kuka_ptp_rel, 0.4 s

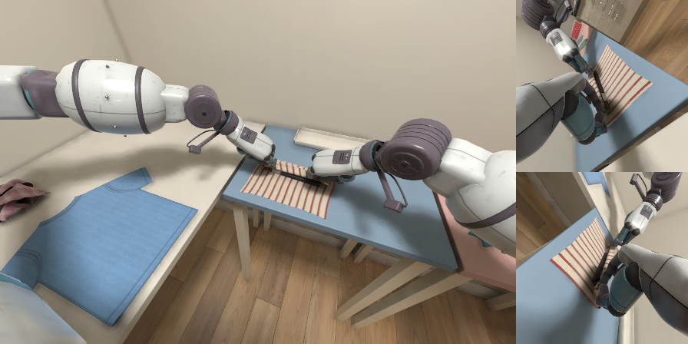R joints 106 41 -75 119 66 -54 -26, 695 32 32, 49 3 -87, -6 100 0, 0, tips 24 47 133, 28 64 135, 9 55 80. L joints -41 109 66 122 92 -32 -50, 685 236 31, 50 3 -87, -6 100 0, 0, tips 23 -48 132, 28 -65 135, 9 -55 80. Torso joints 288. Base. Camera 250 36 441, 65 32 -69, 44 -90 0

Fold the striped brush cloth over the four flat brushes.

R: PTP_REL {A1 -0.79, A2 1.96, A3 0.72, A4 4.15, A5 -1.93, A6 -0.91, A7 3.62}
R: GRIP(14.8)
R: SET_thumb({thumb_x -1.0, thumb_y -20.1, thumb_z 4.9})
R: SET_index({index_x -3.0, index_y 22.9, index_z 5.1})
R: SET_middle({middle_x 0.0, middle_y -0.7, middle_z 9.9})
L: PTP_REL {A1 1.44, A2 -2.80, A3 -0.72, A4 3.54, A5 -2.31, A6 -0.99, A7 3.18}
L: GRIP(14.2)
L: SET_thumb({thumb_x -1.2, thumb_y 21.4, thumb_z 5.2})
L: SET_index({index_x -3.6, index_y -22.0, index_z 4.1})
L: SET_middle({middle_x -1.0, middle_y 0.3, middle_z 9.6})
